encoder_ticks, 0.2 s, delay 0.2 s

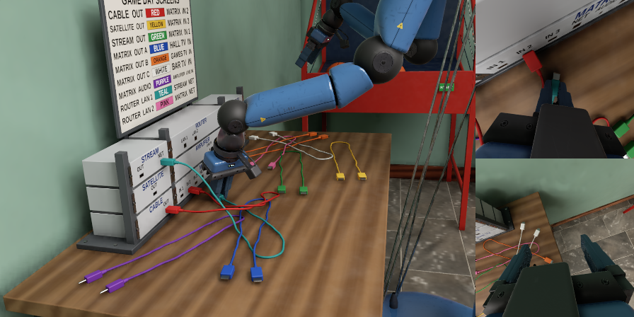R joints 33 0 120 13 -88 -20, 482 -419 253, 57 -10 -82, -17 -99 0, 94. L joints 15 16 62 21 -64 -61, 572 270 18, 32 -25 -91, -62 -78 0, 14. Torso joints 804. Base. Camera 168 1279 446, 31 -90 -30, -95 -31 -6
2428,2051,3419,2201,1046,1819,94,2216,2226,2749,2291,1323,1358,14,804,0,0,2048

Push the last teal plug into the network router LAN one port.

2429,2050,3419,2202,1046,1818,94,2210,2191,2888,2264,1241,1444,0,804,0,0,2048
